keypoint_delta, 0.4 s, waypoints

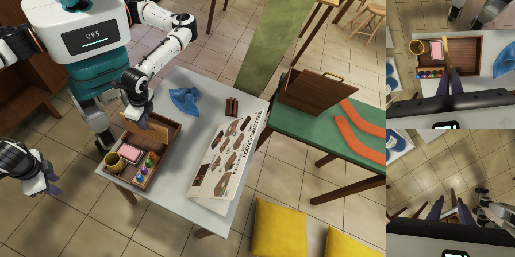R -405 762 195, -1 100 0, -48 -1 88, 42. L -125 719 432, 1 100 1, 32 -1 95, 8. Base. Camera 935, 9 86 51, 99 -10 0

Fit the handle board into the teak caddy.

R500500500 L477543488499501488500500504 B500500500
